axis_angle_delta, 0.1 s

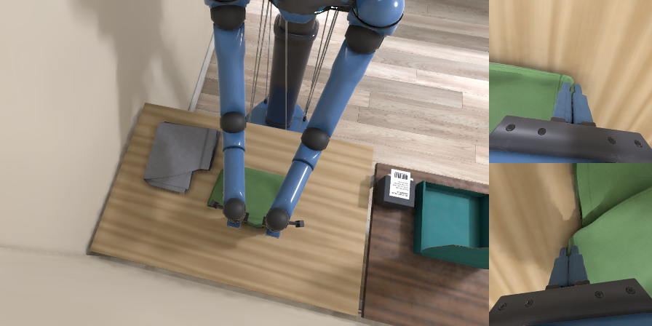R 643 -70 41, -2 0 -100, -100 1 2, 5. L 644 77 41, -2 0 -100, 100 -1 -2, 6. Base. Camera 823 24 1280, -32 -9 -94, -23 97 -2

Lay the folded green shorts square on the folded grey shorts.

right position: 0.8 0.1 -0.5; rotation: -0.01 1.00 0.00 3.0; gripper: 0.0
left position: 0.8 0.0 -0.6; rotation: -0.03 1.00 0.00 2.8; gripper: 0.5
base: 0.0 0.0 0.0
